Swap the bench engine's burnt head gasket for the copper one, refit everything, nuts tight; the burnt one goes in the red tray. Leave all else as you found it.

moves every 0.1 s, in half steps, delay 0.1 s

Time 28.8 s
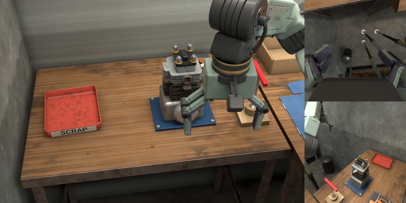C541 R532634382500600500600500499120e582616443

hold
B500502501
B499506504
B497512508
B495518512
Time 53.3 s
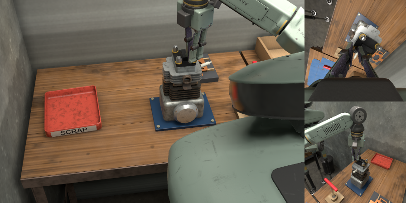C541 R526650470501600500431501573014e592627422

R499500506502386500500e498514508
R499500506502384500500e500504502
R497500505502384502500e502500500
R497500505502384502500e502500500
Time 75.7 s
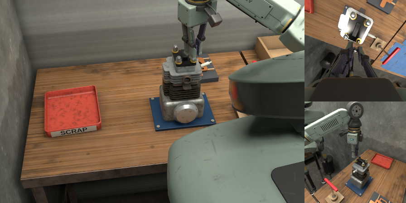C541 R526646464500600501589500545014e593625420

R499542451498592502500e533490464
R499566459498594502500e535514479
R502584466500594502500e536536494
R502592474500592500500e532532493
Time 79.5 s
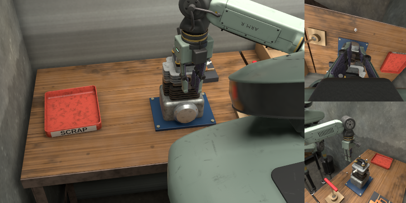C541 R523660451500600500403500474021e601625413

R488422534500576500500e455466510
R486454544500584500500e457490527
R478486571500582500500e449498536
R473508594500570500500e440498540
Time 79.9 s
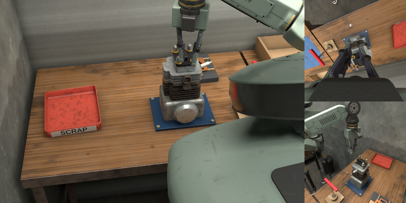C541 R521643458500600500404499529021e592619416

R470514600500568498500e434512549
R471516592502564498500e439516546
R481522565502546500500
R490524537502526500500
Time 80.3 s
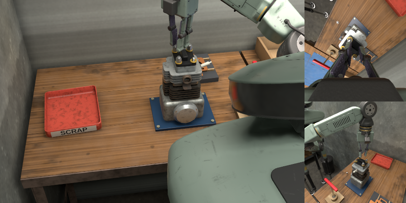C541 R515645478500600499430501572021e579620425

R497526516
R499524506
R502516500
hold
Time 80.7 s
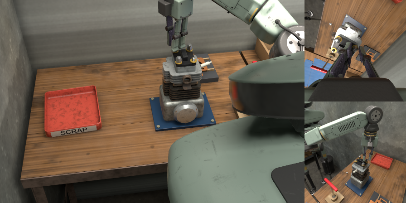C541 R514650483500600500439500579021e577622427

hold
R498500500500502500500
hold
R500500500500500500500
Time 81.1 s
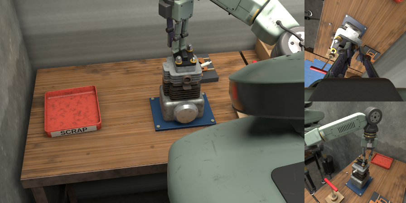C541 R514651482500600500439500579021e578622427

R500500500500500500479
R500502500
hold
hold
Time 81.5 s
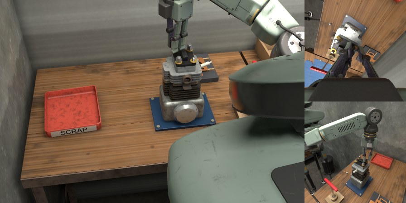C541 R514651482500600500440500580015e578622427

hold
hold
R500500500500498500500
R500500500500494500500
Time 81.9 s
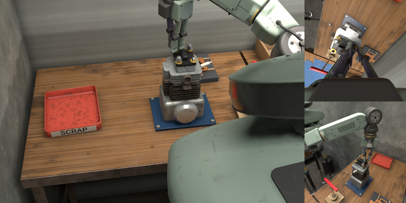C541 R514651482500600500440500580014e578622427

R500500500500490500500
R500500500500488500500
R500500500500488500500
R500500500500486500500
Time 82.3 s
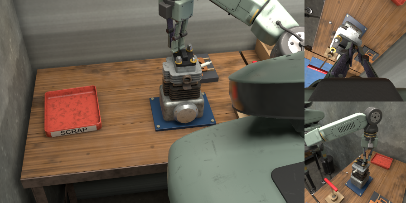C541 R514651482500600500434500575013e578623427

R500500500500486500500
R500500500500484500500
R500500500500484500500
R500500500500482500500
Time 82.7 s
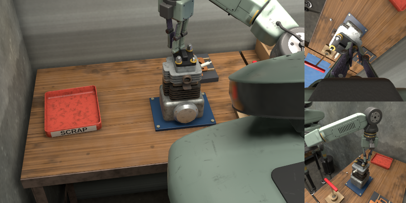C541 R514651482500600500426500568013e578623428

R500500500500478500500
R502500500500476500500
R502500500500476500500
R500500500500484500500
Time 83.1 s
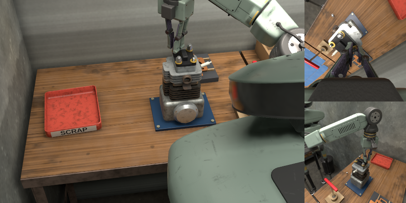C541 R514651482500600500417500555013e578624428

hold
hold
R502500500500454500500
R502500500500406500500
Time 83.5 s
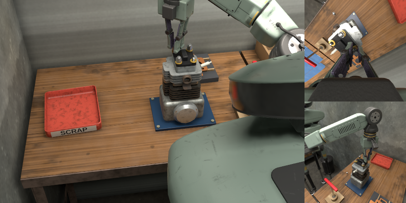C541 R514651482500600500412500548013e578625429

R504500501500388498500
R504500501500386500500
R504500501500388500500
R503500503500388500500e501510504
